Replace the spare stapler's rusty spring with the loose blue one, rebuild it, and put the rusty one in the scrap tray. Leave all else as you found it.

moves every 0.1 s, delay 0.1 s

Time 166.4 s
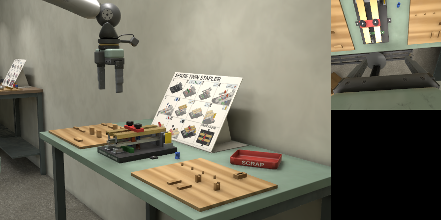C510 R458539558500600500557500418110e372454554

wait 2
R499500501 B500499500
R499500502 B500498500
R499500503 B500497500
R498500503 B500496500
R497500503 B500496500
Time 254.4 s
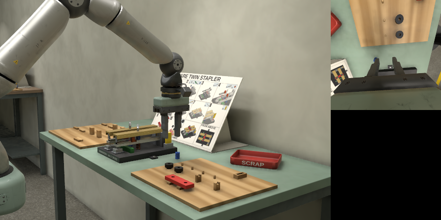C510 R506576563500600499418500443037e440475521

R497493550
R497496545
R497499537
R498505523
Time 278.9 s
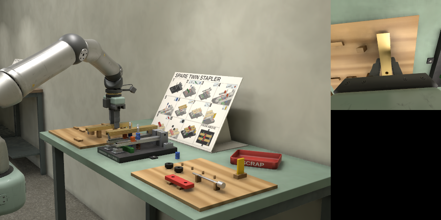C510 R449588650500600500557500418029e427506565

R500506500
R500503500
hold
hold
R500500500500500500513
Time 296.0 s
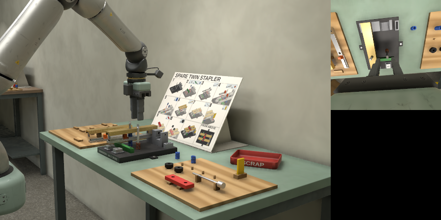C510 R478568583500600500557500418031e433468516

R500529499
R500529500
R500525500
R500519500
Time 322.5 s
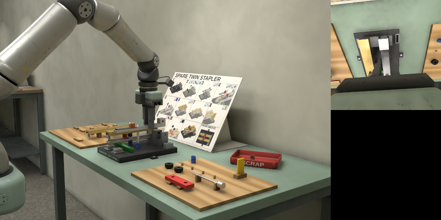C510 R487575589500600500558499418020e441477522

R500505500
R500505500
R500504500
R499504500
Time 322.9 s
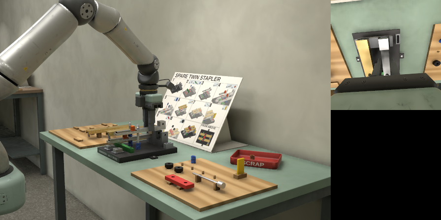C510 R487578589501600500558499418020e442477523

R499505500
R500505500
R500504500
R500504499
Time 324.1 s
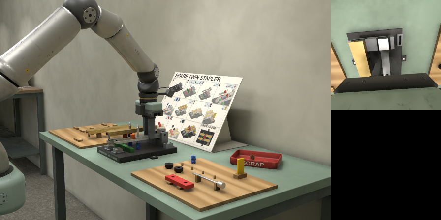C510 R487585589500600500558500418020e444480524

R500500500
R500502500
R500503500
R500503500
R500502500
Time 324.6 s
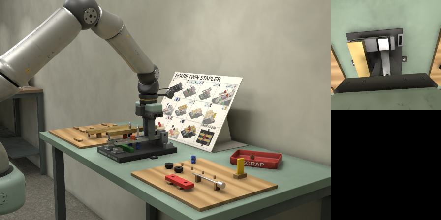C510 R487586589500600500558500418020e444480525

R500502500
R500502500
hold
hold
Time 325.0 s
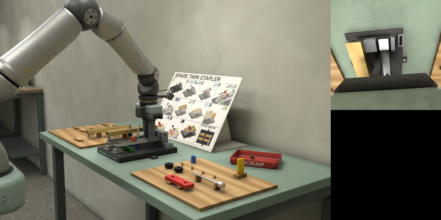C510 R487587589500600500558500418020e445481525

R500501500500500500514
hold
hold
hold
R500496500
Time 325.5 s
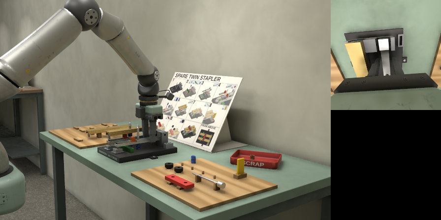C510 R487587589500600500558500418034e445481525

R500491500
R502485497500500500497
R506481493
R513483486
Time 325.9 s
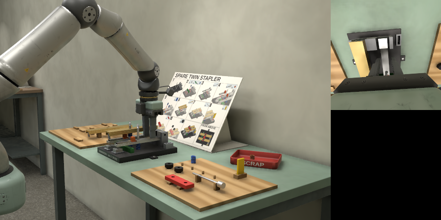C510 R488583588501600500558499418031e444479524

R522490477
R528496468
R532500464
R534501463
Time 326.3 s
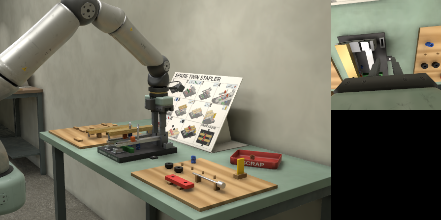C510 R498579577500600500558500418031e445478518

R535503463
R534502463e515509479
R534502462e515510479
R532503465500501500500
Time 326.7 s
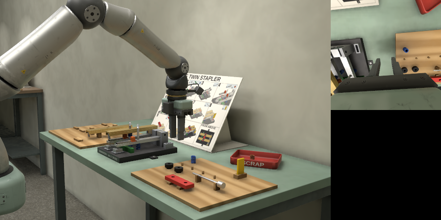C510 R515580559500600500558500418031e452482507

R527504471
R519507479
R510511488
R503511496
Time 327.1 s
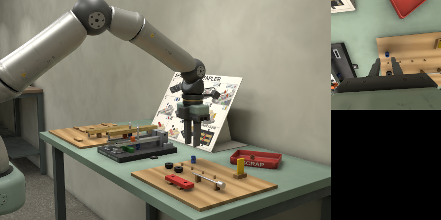C510 R524583549500600500557500418031e456485503

R501507499
R500503500
hold
hold
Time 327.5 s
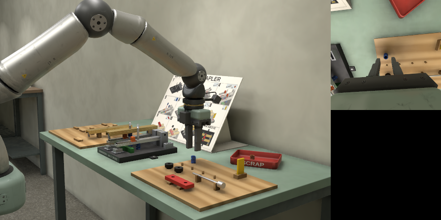C510 R524585549500600500557500418031e457486504

hold
R500504500
R500509500
R500515500
R500518500
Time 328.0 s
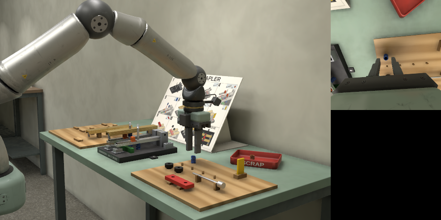C510 R524588549500600500557500418031e458488504

R500515500
R500510501
R500505501
R500502500
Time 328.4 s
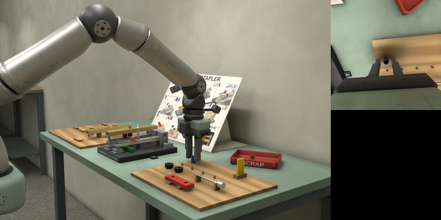C510 R524593549500600500557500418031e459490505

hold
R500500500500500500469
hold
hold
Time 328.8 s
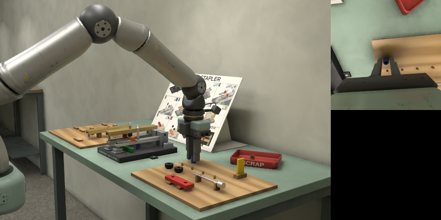C510 R524593549500600500557500418015e459490505

hold
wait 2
R500493500
R499485501
R494478505
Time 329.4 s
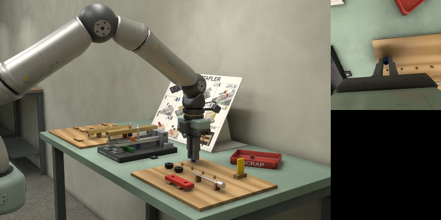C510 R524590549500600500557500418014e458488505

R487475510
R475475518
R465478525
R460480529
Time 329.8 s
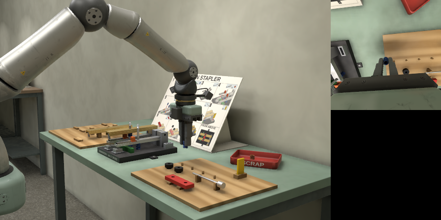C510 R514580557501600500557500418014e451480507

R460480530e479481508
R460480530
R459480529
R459480530
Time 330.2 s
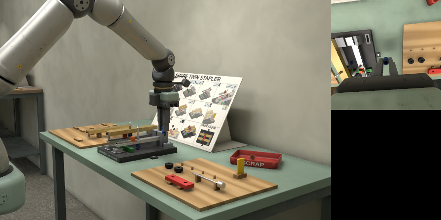C510 R496571570500600500557500418014e441471511

R460481529
R464484526
R470488522
R482498514
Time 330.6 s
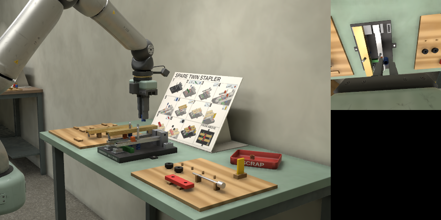C510 R482564580500600500557499418014e434467514

R492507506
R498509502
R499505501
R500502500
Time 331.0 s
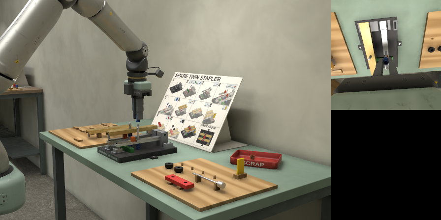C510 R478566583500600500557500418014e432467516

hold
hold
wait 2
R500502500
R500505499
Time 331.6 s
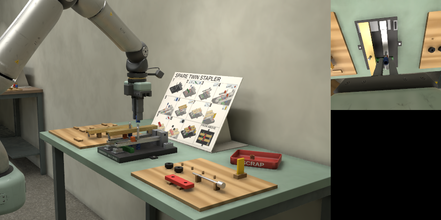C510 R478567583500600500557500418014e433467516

R500506499
R500505500
R500505500
R500505500
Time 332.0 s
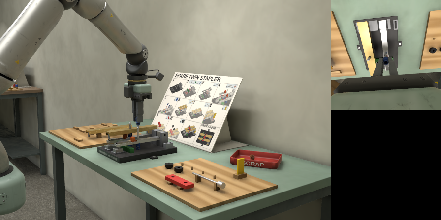C510 R478569583500600500557500418014e433468517

R500505500
R500505500
R500505500
R500505500
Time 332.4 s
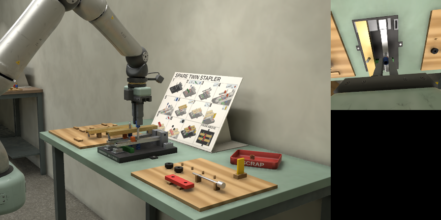C510 R478571583500600500557500418014e434468517

R500506500
R500506500
R500505500
R500505500
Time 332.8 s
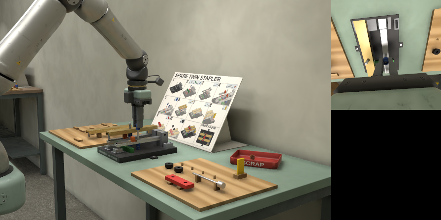C510 R478574583500600500557500418014e435469518

R500505500
R500506500
R500506500
R500505500
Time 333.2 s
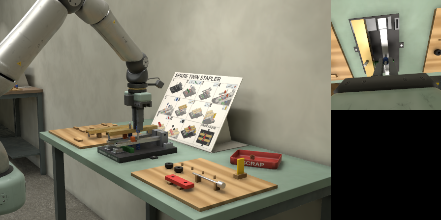C510 R478576583500600500557500418014e435470518

R500504500
R500505500e505503499
R500506500
R500505500
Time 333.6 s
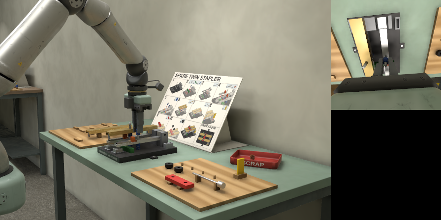C510 R478579583500600500557500418014e437471519

R500505500
R500505500
R500505500
R500505500
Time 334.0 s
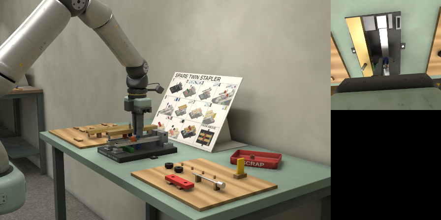C510 R478581583500600500557500418014e438472519

hold
R500501500
hold
hold
R500500500500500500516
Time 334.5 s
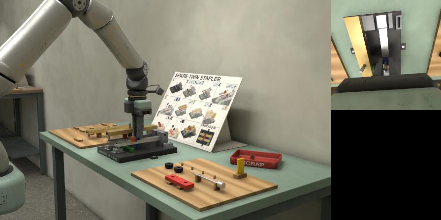C510 R478582583500600500557500418014e438472519

hold
hold
hold
R500497500
R500491500
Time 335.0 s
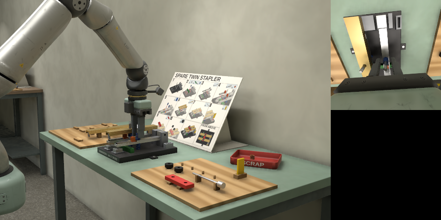C510 R478582583500600500557500418030e438472519

R500482500
R500473500
R499471503500500500511
R497474507
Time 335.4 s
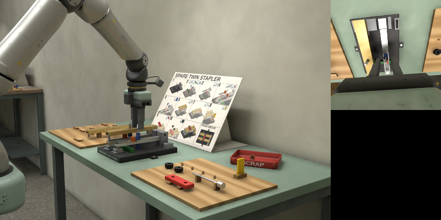C510 R478573583500600500557500418030e435470518

R493482517
R488491528
R484501537
R482506542
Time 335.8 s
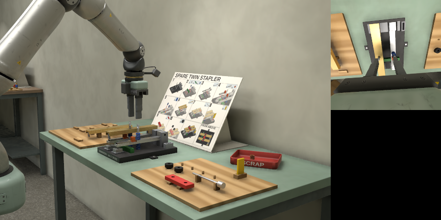C510 R474566592500600500557500418041e433469520

R481508545
R481509546
R481509545e502521530
R481508545
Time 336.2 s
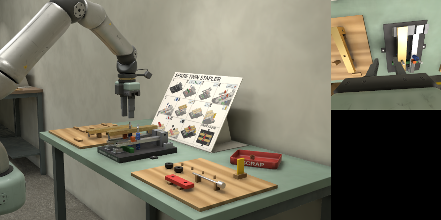C510 R466570611500600499557499418041e433475533

R481508545
R480509545
R480509545
R481508545
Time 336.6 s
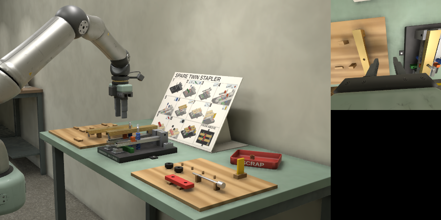C510 R457573631500600499557499418041e432486547

R482509541
R485510535
R490511525
R495512513
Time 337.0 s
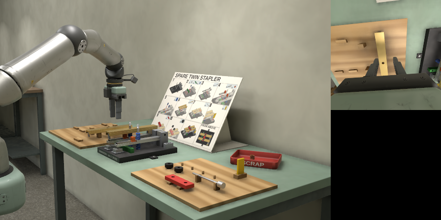C510 R450577648500600499557499418041e427499562

R498511505
R499507502
R500503500
hold
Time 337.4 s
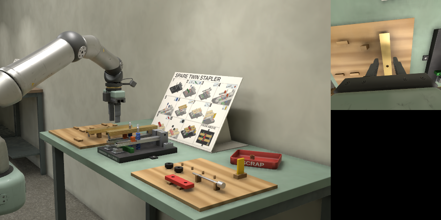C510 R449582650500600500557500418041e426504565

hold
hold
R500504500
R500510500
R500515499
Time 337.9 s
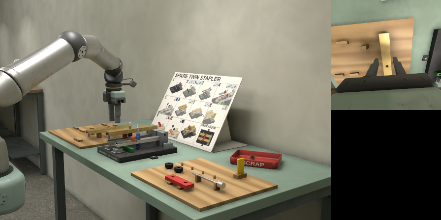C510 R449582650500600500557500418041e426504565

R501517499
R501515499
R501511499
R500505500
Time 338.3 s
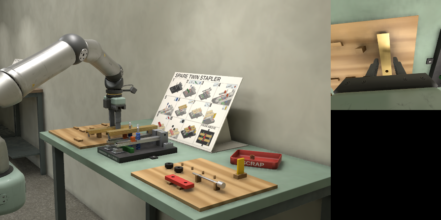C510 R449589650500600500557500418041e427506565

R500502500
hold
R500500500500499500460
R500500500500499500460
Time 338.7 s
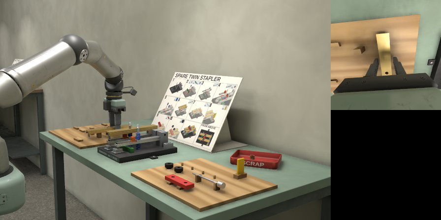C510 R449590650500600500557500418041e427507566

R500500500500500500467
hold
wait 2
R500493500
R501485499
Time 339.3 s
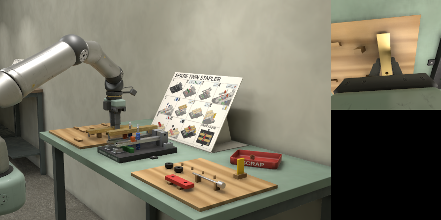C510 R449590650500600500557500418029e427506565

R503476495
R506473489e506483487
R513475477
R521479465
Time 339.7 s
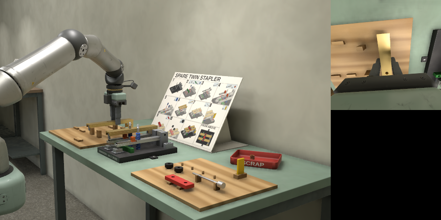C510 R450582647500600500557500418029e428501562

R524483457
R525485455
R525485455
R526485455
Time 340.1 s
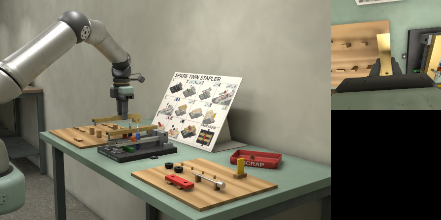C510 R461574630501600500557500418029e433488548

R526486455
R526486455
R526485455e506483467
R525486456
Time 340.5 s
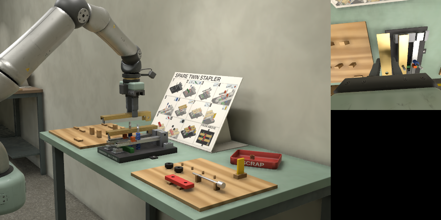C510 R472569610500600500557500418029e435478534

R524488458
R521492463
R515501473
R510510484500501500500
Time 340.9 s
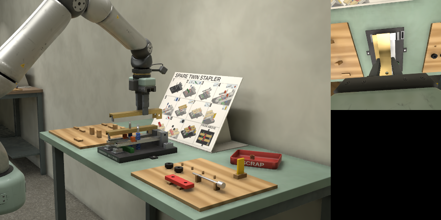C510 R483564591500600500557500418029e437472520

R505515492
R502514497
R500510499
R499505500
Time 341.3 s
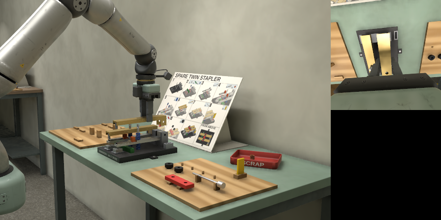C510 R485570588501600500557500418029e438473520

hold
hold
hold
R500500500
R500502500
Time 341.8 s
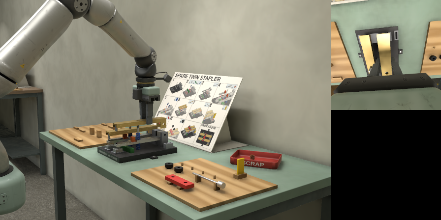C510 R485571588501600500557500418029e439473520

R500504500
R500505500
R500505500
R500504500
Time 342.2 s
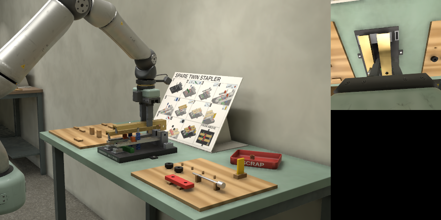C510 R485573588501600500557500418029e439474521

R500504500
R500504500
R500505499499500501500
R500505499
